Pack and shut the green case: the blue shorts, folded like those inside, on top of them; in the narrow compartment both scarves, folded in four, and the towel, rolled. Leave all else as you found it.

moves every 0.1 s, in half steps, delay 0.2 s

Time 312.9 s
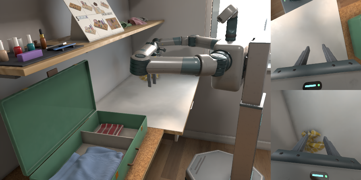C522 R544651758503596527440523423068e626584725 L519636596500600500443500418056e499574514

R459540517503526521494
R456544516502528524500
R455544518502528524495
R455546518502528524500
R456544519502528524496
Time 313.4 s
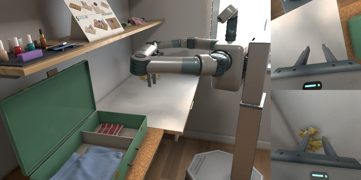C522 R536658761496596528428517433054e623589724 L519636596500600500443500418056e499574514

R460542518501526523500
R463536516501524520500
R469528513502520517500
R478522508500514513500
R487512506502508509500
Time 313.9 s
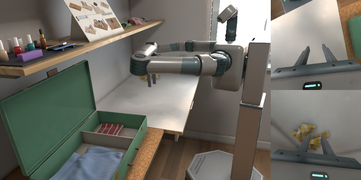C522 R528667765487594530415505448045e619595721 L519636596500600500443500418056e499574514

R496504501501504504500
R500500500
hold
hold
hold
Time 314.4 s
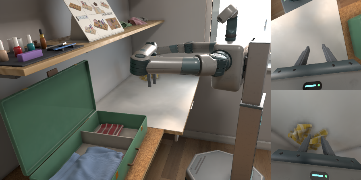C522 R525670766484593532411500454045e617598720 L519636596500600500443500418056e499574514

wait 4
R506496498
R507496496 B502500500
R512496492 B505500500
R515498490 B507500500
R518500487 B509500500
R524500485 B511500500
R528498481 B513500500
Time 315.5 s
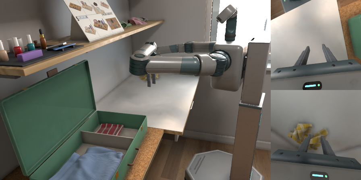C522 R524670766483593532411500454045e617598722 L518636597500600500443500418056e498574515

R531498478 B514500500
R533498477 B515500500
R534498476 B516500500
R536498474 B516500500
R536498474 B516500500
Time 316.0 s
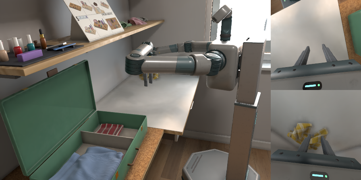C522 R524670767483593532411500454045e619597729 L512636601500600500443500418056e492574518

R536498474 B515500500
R533498477 B514500500
R531498478 B513500500
R528498481 B512500500
R525498484 B510500500
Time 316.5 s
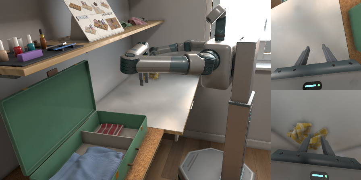C522 R523670767483593532411500454045e619597737 L505636606500600500443500418056e486574523

R520498486 B507500500
R516496489 B505500500
hold
hold
hold
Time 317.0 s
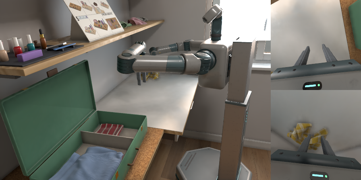C522 R524670767484593532411500454045e620597742 L501636608500600500443500418056e482574526

hold
hold
R500498497498504501500
R500498497498510501497
R499498496496518501500
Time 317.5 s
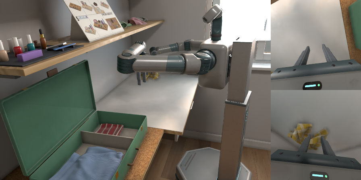C522 R524670766484593532411500454045e620597742 L501636608500600500443500418056e482574526

R499500496494526502500
R498500494491534502500
R496500493490538503500
R495500491490542503500
R495500491490544503497
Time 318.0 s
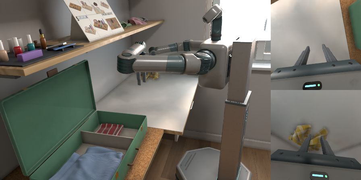C522 R524671766487594531406498465042e618597741 L501636608500600500443500418056e482574526

R496502493490544503500
R495502491490544503500
R495502491490542503500
R495500491490544503500
R495500491490542503500
